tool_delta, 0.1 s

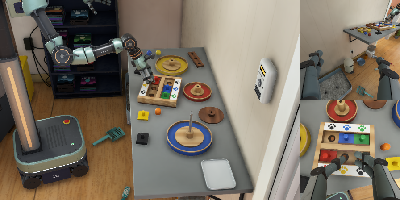R 10 1113 1549, 47 88 -6, -9 -2 -100, 22, tips 0 -20 146, 12 19 147, -12 19 147. L -315 1074 2305, 81 34 -48, -53 8 -84, 126, tips 0 75 145, 12 -74 147, -12 -74 147. Base. Camera 1213, 0 63 78, 100 0 0

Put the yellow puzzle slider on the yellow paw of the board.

R491556498504500493499t500500500i500500500m500500500 L500500500 B500500500
